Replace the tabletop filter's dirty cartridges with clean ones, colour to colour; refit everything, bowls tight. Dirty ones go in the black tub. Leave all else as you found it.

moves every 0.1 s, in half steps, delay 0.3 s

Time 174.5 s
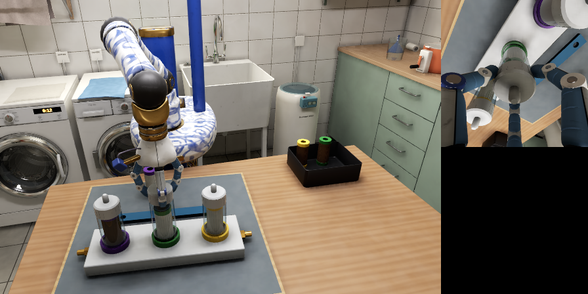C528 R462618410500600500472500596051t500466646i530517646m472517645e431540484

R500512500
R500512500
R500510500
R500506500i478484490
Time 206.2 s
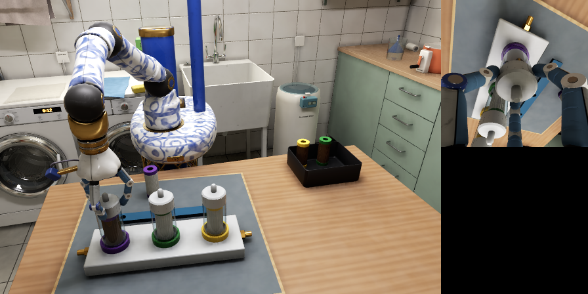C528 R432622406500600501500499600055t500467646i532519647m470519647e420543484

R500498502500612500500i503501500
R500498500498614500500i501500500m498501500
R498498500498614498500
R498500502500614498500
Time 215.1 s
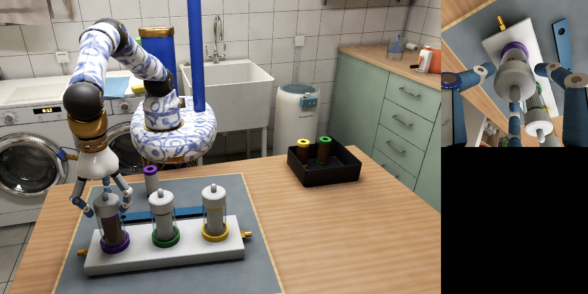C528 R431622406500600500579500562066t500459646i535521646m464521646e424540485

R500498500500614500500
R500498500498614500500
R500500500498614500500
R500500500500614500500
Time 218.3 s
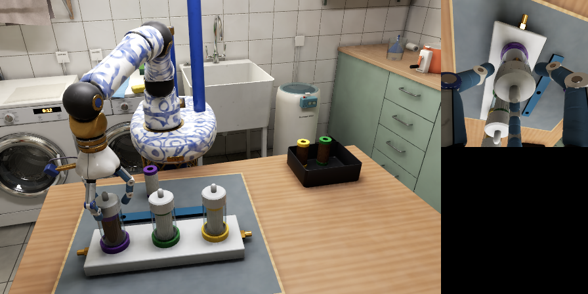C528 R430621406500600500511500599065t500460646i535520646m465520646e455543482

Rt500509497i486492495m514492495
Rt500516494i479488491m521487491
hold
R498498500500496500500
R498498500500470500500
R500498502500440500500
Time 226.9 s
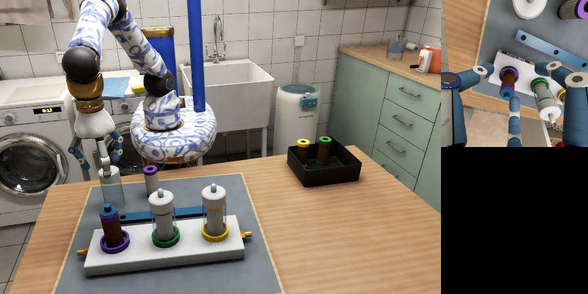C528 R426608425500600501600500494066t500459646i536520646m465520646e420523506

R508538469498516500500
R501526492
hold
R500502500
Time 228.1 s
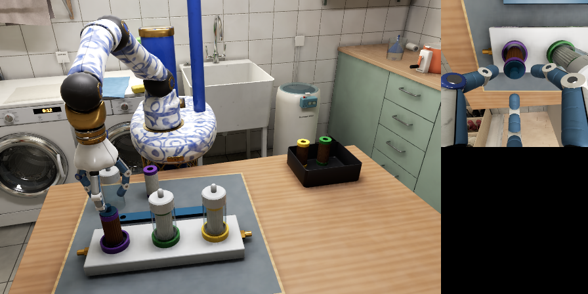C528 R431618406500600500592500462049t500468646i529517646m472516646e425539486

R500516500t500501500i499499500m501499500
R498514500t500503501i497498501m503498501
R500508500t500503501i498499501m502499501
Rt500502499i497499499m502499499
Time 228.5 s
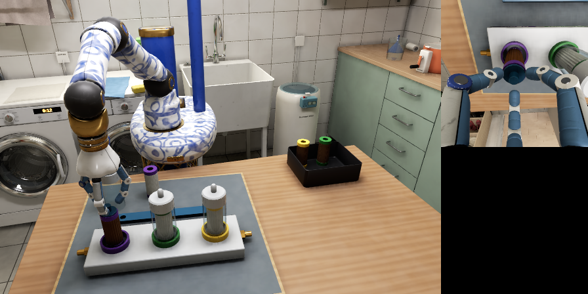C528 R431622406500600500592500462035t500475646i522512646m478512645e424540485

Rt500509496i488493495m512493495
Rt500502499i497498499m503499499
Rt500499502i502501502m498501502
Rt500500503i501500503m499501503
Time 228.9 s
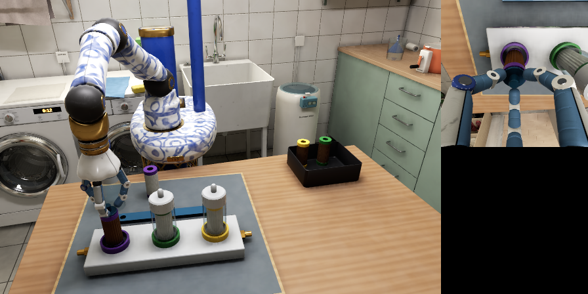C528 R431623406500600500592500462028t500478646i519511646m481511646e424540485

Rt500502501
Rt500505500i496498500m504498500
Rt500506500i499500500m505497500
Rt500505500i501501500
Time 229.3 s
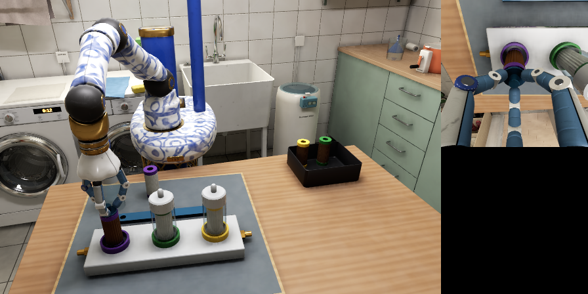C528 R431623406500600500592500462023t500481647i517509647m483510647e424540485

Rt500501499i498499499m501499499
Rt500506496i491495495m507495495
Rt500510494i485492492m513491491
Rt500506497i492496497m507494496
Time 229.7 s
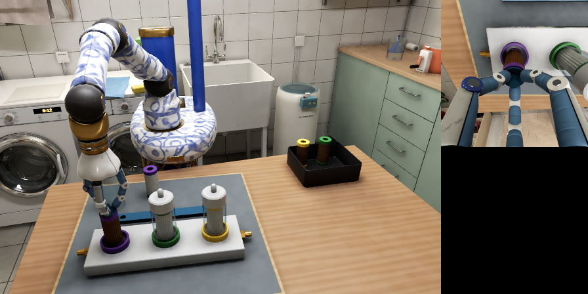C528 R431623406500600500592500462016t500485647i516509647m487509647e424540485

Rt500507497i493496497m508493495
Rt500509496i492495496m510492494
Ri490494494m512492493
Rt500510495m512491493
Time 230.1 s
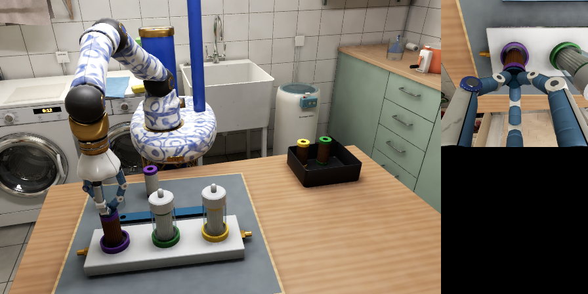C528 R431623406500600500592500462012t500486646i511506645m488508646e424540485

R500498500
R500494500t500511495i490494494
R500492500i489494494m513491492
R500488502m513490492
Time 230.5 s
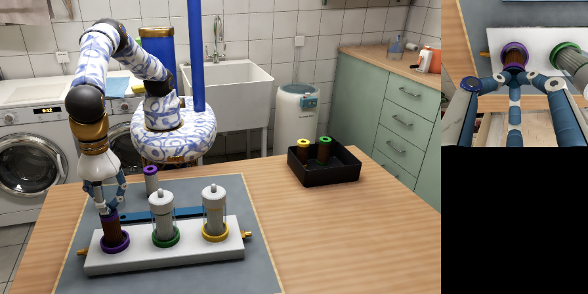C528 R431623406500600500592500462011t500486646i511506645m488508646e424540485

R500486502t500511494i488493493
R500484502
R500482500t500513494m514489491
R500488500t500514493i486492491m516488489
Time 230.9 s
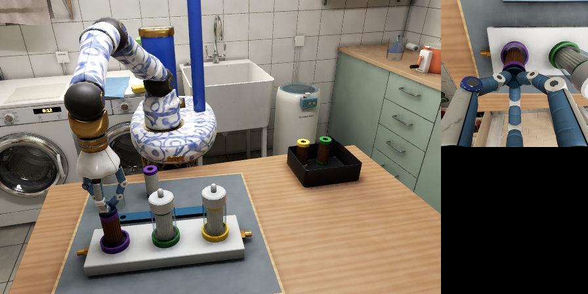C528 R431621406500600500592500462011t500486646i510506645m488507646e424540485

hold
Ri486491491
hold
R500496500
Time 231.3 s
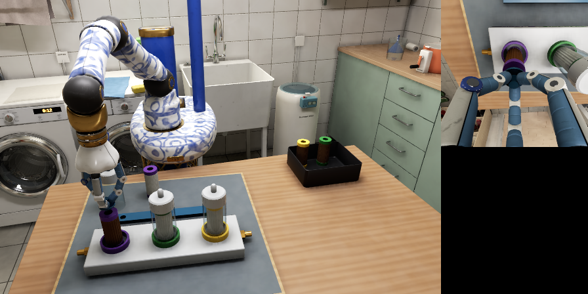C528 R431619406500600500592500462010t500486646i510506645m488507646e424539486

R502480506
R503466518
R508470551
R516484583
R522494608
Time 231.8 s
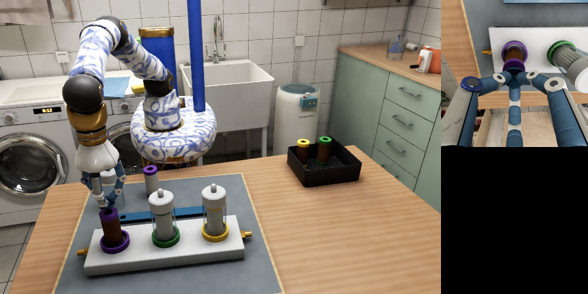C528 R431617407500600500592500462010t500486646i510506644m488507646e424538486

R523498620
R523502622m515487490
R523502622
R525502622
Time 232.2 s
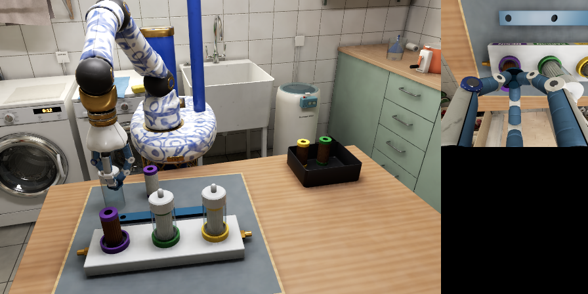C528 R434613422500600499592500462010t500486646i510506644m488507646e425526500

R523502622
R522508612
R519516596
R512526559
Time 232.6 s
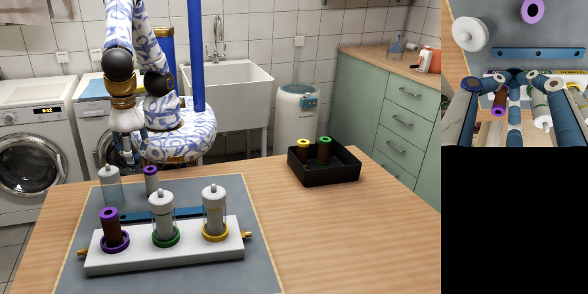C528 R439613448500600499592500461010t500486646i510506644m488507646e431513521

R506530527
R502520506
hold
hold
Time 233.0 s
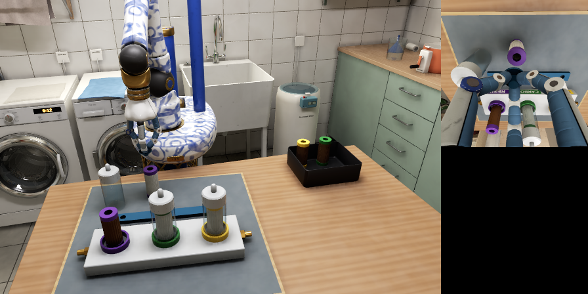C528 R443617467500600499592500461010t500486646i510506644m488507646e439509536

R500500500
R500504500
R502518500
R504534500
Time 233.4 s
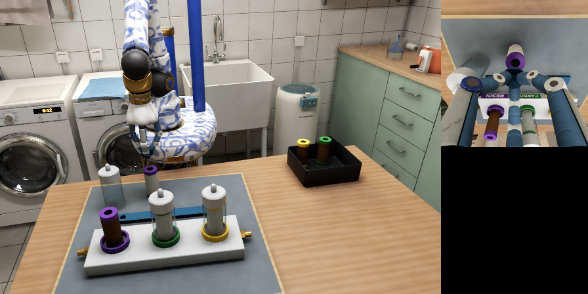C528 R443619468500600500592500461010t500486646i510506644m488507646e439509535

R504542500
R502542502
R502532500
R500520500
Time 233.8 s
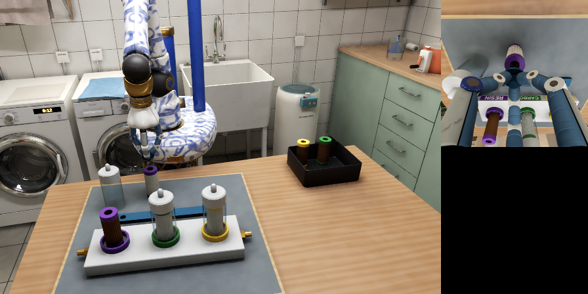C528 R443623468500600500592500461010t500486646i510506644m488507646e437510532

R500514500
R500514500
R500520498
R500524498
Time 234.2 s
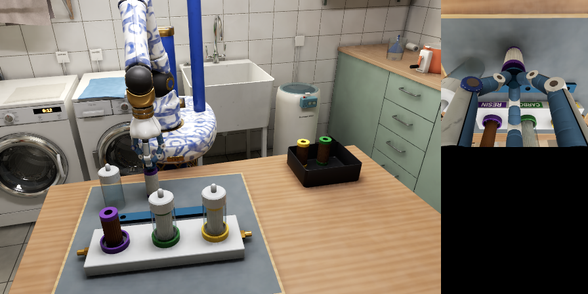C528 R444630468500600500592500461010t500486646i510506644m488507646e435511527

R500526500i485492491m517490490
R500528500
hold
R502526498
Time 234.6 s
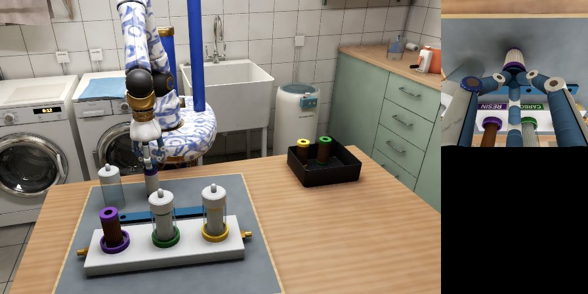C528 R443632469500600500592500461010t500486646i510505644m489507645e434511525

hold
hold
hold
hold
hold
